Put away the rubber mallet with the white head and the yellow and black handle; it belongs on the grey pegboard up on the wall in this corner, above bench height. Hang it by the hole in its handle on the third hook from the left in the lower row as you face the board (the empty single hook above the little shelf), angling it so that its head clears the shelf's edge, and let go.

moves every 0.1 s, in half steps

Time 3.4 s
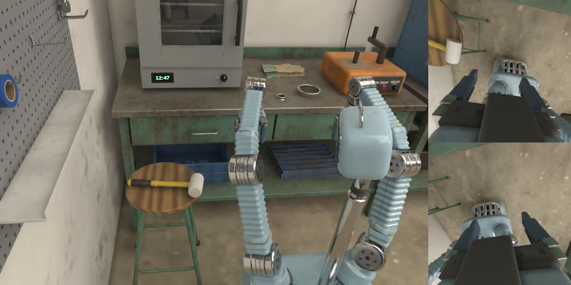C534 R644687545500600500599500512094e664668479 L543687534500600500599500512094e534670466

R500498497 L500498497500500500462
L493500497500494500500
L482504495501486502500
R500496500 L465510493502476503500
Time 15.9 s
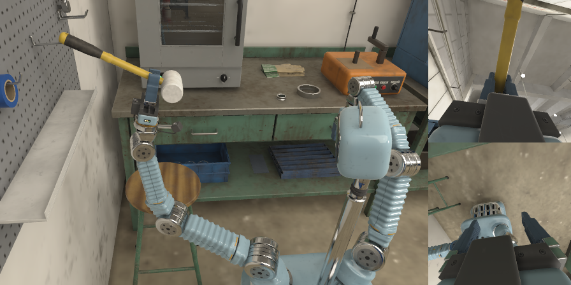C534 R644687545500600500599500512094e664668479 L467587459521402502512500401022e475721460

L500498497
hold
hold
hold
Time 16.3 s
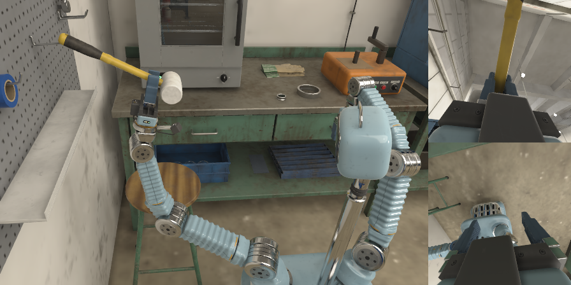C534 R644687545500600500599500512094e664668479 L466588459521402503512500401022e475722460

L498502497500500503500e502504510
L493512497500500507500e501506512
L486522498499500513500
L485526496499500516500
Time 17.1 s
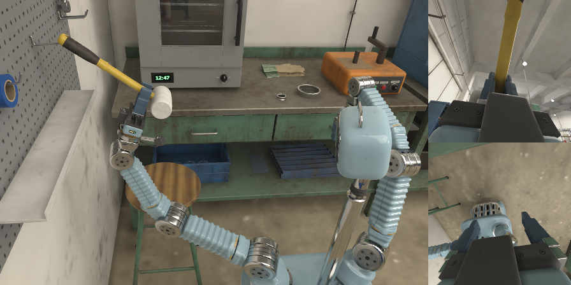C534 R644687545500600500599500512094e664668479 L461598458538408504512500401023e474722460

L490510497499500508500
L493506497500500507500
hold
L500496497
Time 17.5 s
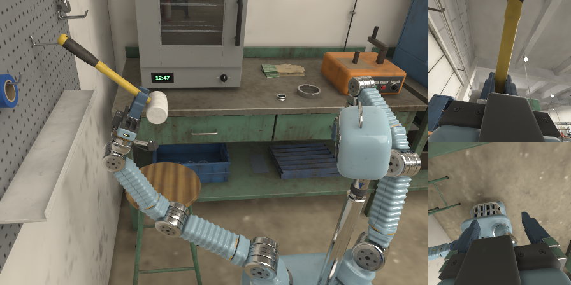C534 R644687545500600500599500512094e664668479 L459600458544410505512500401022e475721459

hold
hold
hold
L503496498500500500524
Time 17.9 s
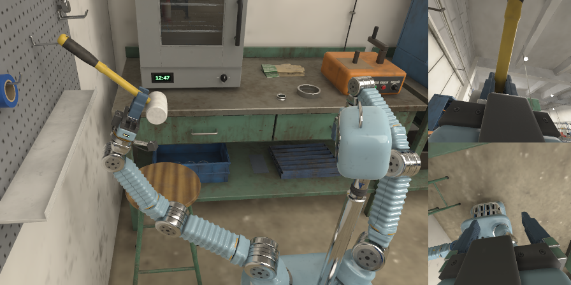C534 R644687545500600500599500512094e664668479 L459600458544410505512500401022e475721459

hold
hold
hold
L499498498502500499540
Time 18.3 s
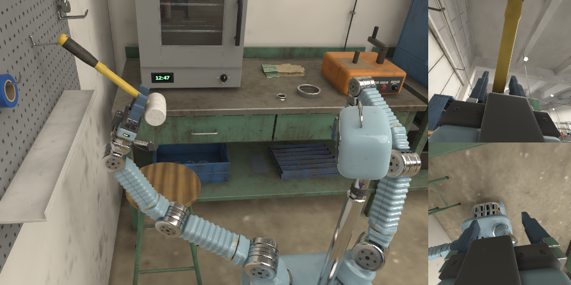C534 R644687545500600500599500512094e664668479 L459600458544410505512500401046e475721458

L492510496500500500540
L482526495500500500533
L473542492
L469552487
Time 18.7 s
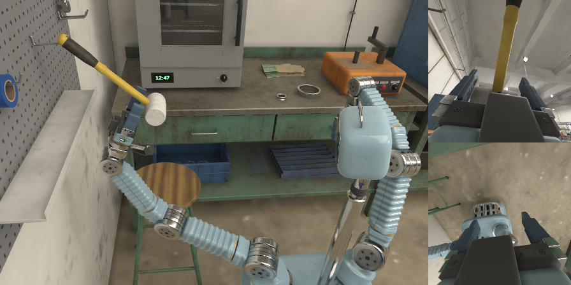C534 R644687545500600500599500512094e664668479 L456605457543410505512500401094e473725458

L473554468
L478550445
L493540417
L504530402e488536455
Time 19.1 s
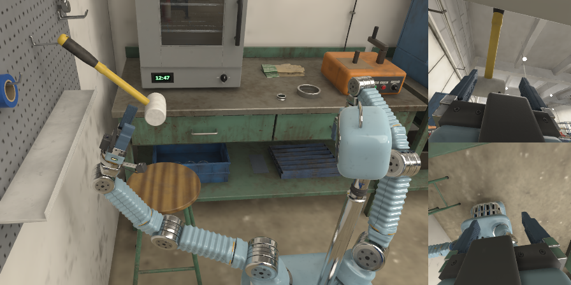C534 R644687545500600500599500512094e664668479 L451616448543410505512500401094e470734453

L517520395
L525514397
L537508396
L543504401
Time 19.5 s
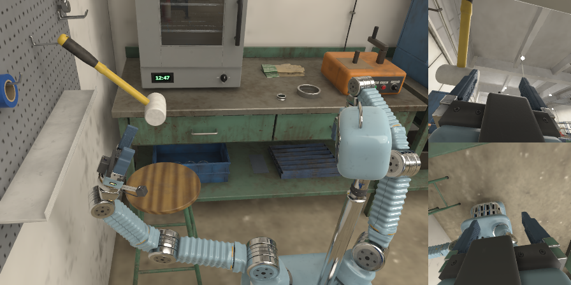C534 R644687545500600500599500512094e664668479 L456620427543410505512500401094e469739442

L547500418
L545498432
L537498452
L524498468
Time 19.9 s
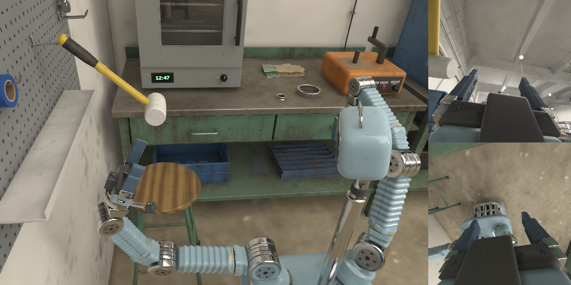C534 R644687545500600500599500512094e664668479 L464620414543410505512500401094e469743434

L514498485
hold
hold
hold
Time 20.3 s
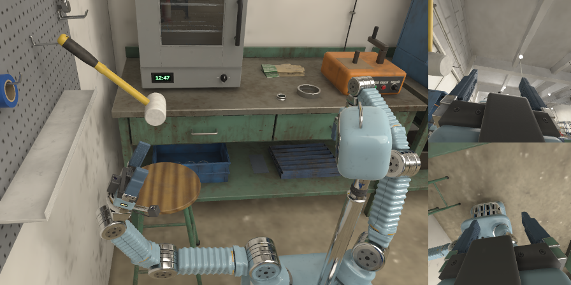C534 R644687545500600500599500512094e664668479 L465620412543410505512500401094e469743432

hold
hold
L502496499
hold
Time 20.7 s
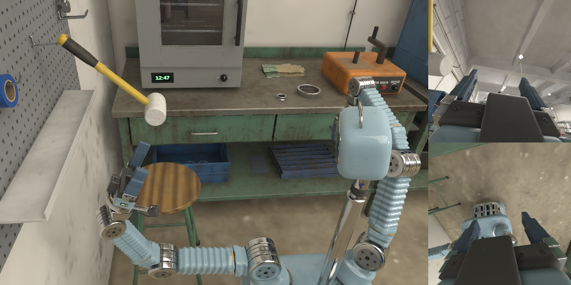C534 R644687545500600500599500512094e664668479 L465620412543410505512500401094e469743433

hold
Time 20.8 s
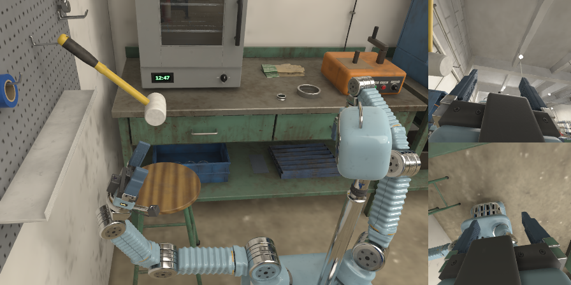C534 R644687545500600500599500512094e664668479 L465620412543410505512500401094e469743433

hold
hold
hold
hold
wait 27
done
